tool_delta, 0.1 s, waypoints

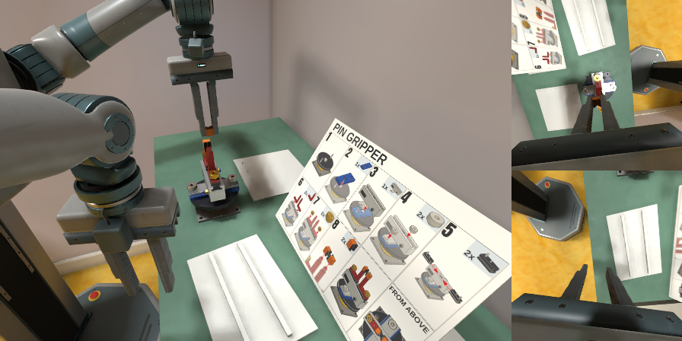R -175 371 257, 0 100 0, 100 0 8, 44. L -121 272 603, 0 100 0, -95 0 -31, 18. Base. Camera 519, -2 55 84, 100 3 0

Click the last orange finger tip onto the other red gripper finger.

R500500500 L499508524499500501482 B500500500
